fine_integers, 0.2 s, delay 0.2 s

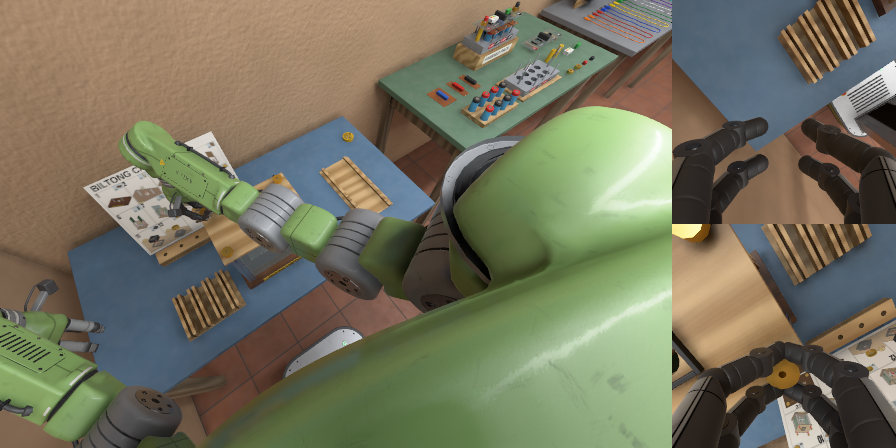R 614 60 1031, 0 0 -100, 48 88 0, 0, tips 20 -3 145, 18 4 146, -18 5 146, -18 -7 146. L 431 385 1058, 0 0 -100, -58 -81 0, 28, tips 19 22 147, 18 -22 146, -18 -22 147, -18 21 146. Base. Camera 87 -34 1671, 39 -27 -88, -56 -83 0
61383,6003,103100,7816,30424,-43,0,1953,-340,14518,1842,422,14564,-1842,529,14574,-1842,-677,14624,43103,38463,105781,29890,-9610,-5,2757,1863,2194,14680,1842,-2162,14648,-1842,-2162,14663,-1842,2143,14628,0,0,0

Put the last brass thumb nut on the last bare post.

61456,5989,101798,7817,30438,-44,0,1851,679,14018,1842,-1329,13652,-1842,-1213,13670,-1842,1269,13625,43164,38452,105763,29891,-9612,-8,2750,1865,2203,14678,1842,-2173,14643,-1842,-2173,14658,-1842,2154,14622,12,-2,0
